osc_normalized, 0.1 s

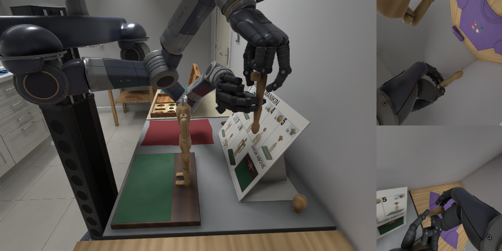R 581 -121 375, -1 -1 -100, 84 -54 0, 35, tips 15 22 124, 24 72 126, 7 72 125, -10 40 66, -22 39 60. L 576 -118 327, 87 -50 2, 50 87 0, 11, tips 14 -34 124, 23 -60 124, 6 -60 125, -10 -43 56, -22 -42 51. Base. Camera 568 -562 491, -29 84 -46, 95 31 -3

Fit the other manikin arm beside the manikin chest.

[0.000, 0.000, 0.000, 0.000, 0.000, 0.000, 0.48, 0.000, 0.000, 0.000, 0.000, 0.000, 0.000, 0.000, 0.000, 0.000, 0.000, 0.000, 0.000, 0.000, 0.000, 0.000, 0.000, 0.000, 0.000, 0.000, 0.000, 0.000, 1.00, 0.000, 0.000, 0.000, 0.000, 0.000, 0.000, 0.000, 0.000, 0.000, 0.000, 0.000, 0.000, 0.000, 0.000, 0.000, 0.000, 0.000, 0.000]
